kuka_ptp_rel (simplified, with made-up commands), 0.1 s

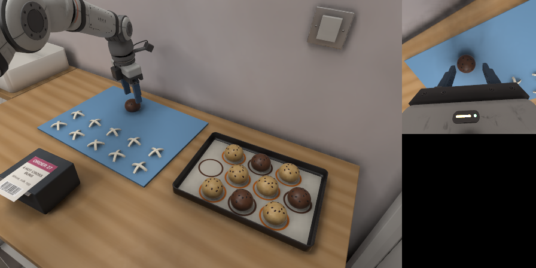R joints -19 66 50 -4 61 40, 770 225 70, 8 -3 -100, -33 -94 1, 64. Torso joints 556. Base. Camera 182 -363 558, 68 37 -63, 50 -86 4

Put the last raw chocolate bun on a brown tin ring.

PTP_REL {A1 -0.05, A2 0.17, A3 -0.09, A4 0.00, A5 -0.07, A6 0.05}
